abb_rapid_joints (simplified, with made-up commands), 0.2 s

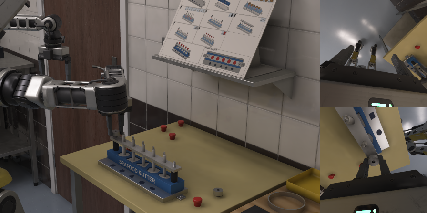R joints 50 98 -49 130 -85 87 163, 289 -378 116, 0 0 -100, -77 64 0, 29. L joints 118 5 -96 82 -62 90 -104, 401 -48 248, 0 0 -100, 0 -100 0, 110. Torso joints 434. Base. Camera -1106 -1205 757, 86 40 -32, 43 -90 0
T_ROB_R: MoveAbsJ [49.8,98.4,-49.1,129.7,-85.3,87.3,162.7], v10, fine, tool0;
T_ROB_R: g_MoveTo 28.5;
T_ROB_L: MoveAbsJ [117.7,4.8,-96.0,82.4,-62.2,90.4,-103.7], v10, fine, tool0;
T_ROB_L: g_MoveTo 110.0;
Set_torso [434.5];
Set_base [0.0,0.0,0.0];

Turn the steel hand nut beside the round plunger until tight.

T_ROB_R: g_MoveTo 43.5;
